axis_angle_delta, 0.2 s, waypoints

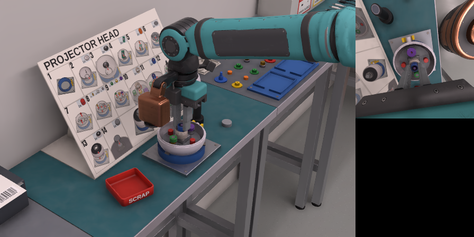R 653 51 91, 0 0 -100, -99 -11 0, 19. Camera -72 837 803, 57 -61 -55, -73 -69 1

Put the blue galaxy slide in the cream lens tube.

position: 0.0 0.0 -0.4; gripper: 0.0
